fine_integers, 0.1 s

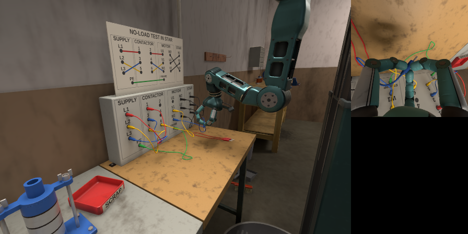R 377 -42 115, 24 34 -91, 25 88 39, 9, tips 0 -14 136, 10 5 136, -12 7 136. Base. Camera 47 667 381, 56 -79 -27, -82 -57 -4
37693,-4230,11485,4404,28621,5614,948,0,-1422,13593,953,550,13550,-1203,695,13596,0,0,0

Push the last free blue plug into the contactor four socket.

39295,-3297,12392,7522,26310,7322,0,0,-1122,13393,866,558,13576,-703,195,13196,0,0,-1
